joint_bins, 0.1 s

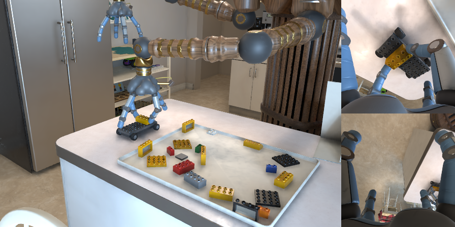R joints 51 106 -84 83 105 -98 -56, 752 -351 1232, 0 0 -100, 0 100 0, 195, tips 0 -110 179, 109 0 179, 0 109 179, -109 0 179. L joints 31 85 -93 83 85 -85 -8, 780 133 971, 2 -1 -100, -49 87 -1, 57, tips 0 38 178, 133 0 168, 0 -39 178, -127 0 171. Torso joints 350. Base. Camera 1128 1309 1439, -35 -87 -35, -93 37 1

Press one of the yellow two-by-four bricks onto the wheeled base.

128 128 128 128 128 128 128 255 128 128 128 128 128 128 128 128 128 128 128 128 128 128 126 128 129 130 128 55 128 128 128 125 128 130 128 128 128 130 128 129 128 128 128 128
